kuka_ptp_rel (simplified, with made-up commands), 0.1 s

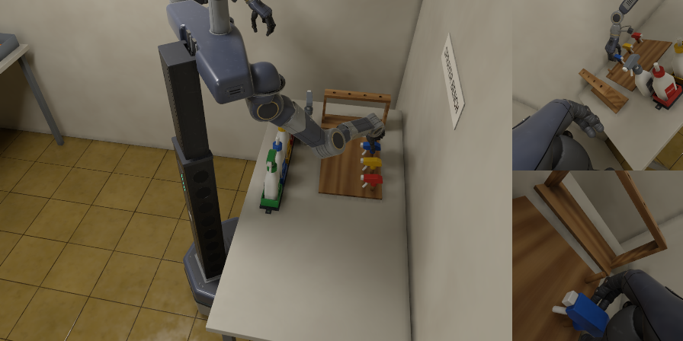R joints 10 49 -57 33 63 -34 -57, 656 -78 84, 22 -14 -97, 54 84 0, 39, tips 15 20 124, 24 74 125, 6 73 126, -10 40 66, -21 39 60. L joints 96 96 -89 75 130 -80 -73, 381 499 414, 0 1 -100, -65 76 0, 49, tips 15 -15 124, 23 -78 126, 6 -79 125, -10 -40 66, -22 -40 59. Torso joints 700. Base. Camera -326 -1173 1331, 26 66 -71, 92 -39 -3

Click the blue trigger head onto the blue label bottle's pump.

R: GRIP(35.5)
R: SET_thumb({thumb_x -0.1, thumb_y 4.8, thumb_z -0.1})
R: SET_index({index_x -0.5, index_y -4.4, index_z 0.0})
R: SET_middle({middle_x 0.0, middle_y -4.5, middle_z 0.0})
L: GRIP(49.1)
